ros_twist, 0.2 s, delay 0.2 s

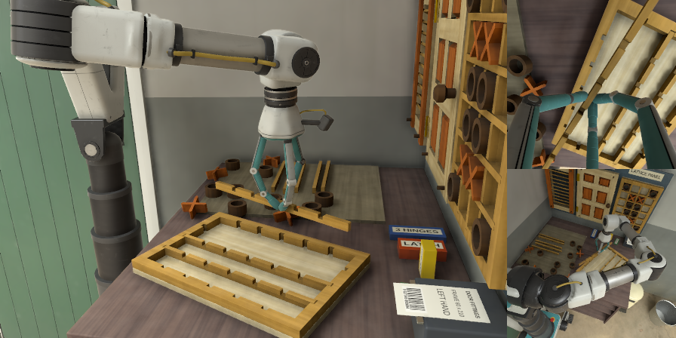R 523 -312 107, -2 7 -100, -57 -82 -5, 5, tips 0 -13 199, 5 5 198, -5 5 198. Base. Camera 599 -1120 458, -15 93 -32, 99 14 -4

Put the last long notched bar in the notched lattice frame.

twist: {linear: {x: -0.006, y: -0.011, z: -0.085}, angular: {x: 0.00, y: 0.01, z: 0.04}}
gripper: {position: 0.000}
thumb: {thumb_x: 0.000, thumb_y: 0.000, thumb_z: 0.000}
index: {index_x: 0.000, index_y: 0.000, index_z: 0.000}
middle: {middle_x: 0.000, middle_y: 0.000, middle_z: 0.000}
cmd_vel: {linear: {x: 0.000, y: 0.000}, angular: {z: 0.00}}
